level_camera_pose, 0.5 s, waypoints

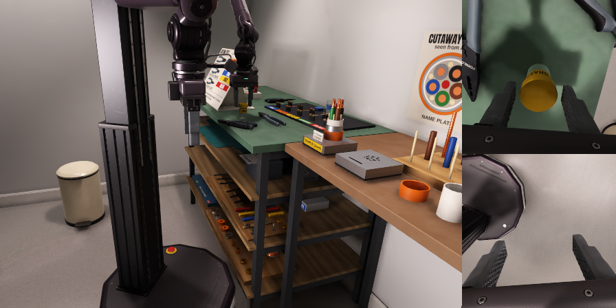R -83 205 671, 0 100 0, 25 0 -97, 75. L 56 273 1338, 0 100 0, -95 0 -33, 52. Base. Camera 1187, 1 35 94, 100 -2 0
R479551418500600500525500403075 L514568584500600500405500467052 B500500500

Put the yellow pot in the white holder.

L514568584500600500405501467030
